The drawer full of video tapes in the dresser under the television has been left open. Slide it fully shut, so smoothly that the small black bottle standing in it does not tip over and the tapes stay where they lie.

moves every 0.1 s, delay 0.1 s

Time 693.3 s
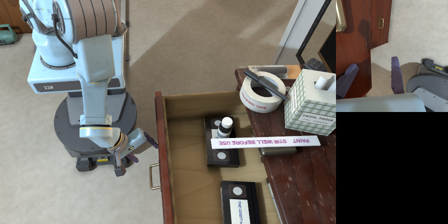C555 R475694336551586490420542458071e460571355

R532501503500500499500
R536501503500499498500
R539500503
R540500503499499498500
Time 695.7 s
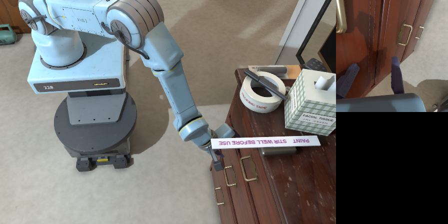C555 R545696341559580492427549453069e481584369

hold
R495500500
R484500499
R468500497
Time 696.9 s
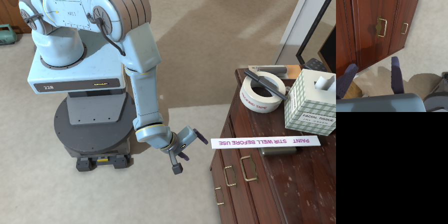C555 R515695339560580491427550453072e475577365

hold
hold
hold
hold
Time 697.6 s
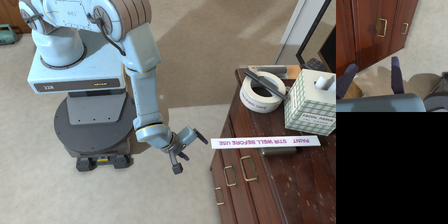C555 R516696339560580491427549453072e475577365

done
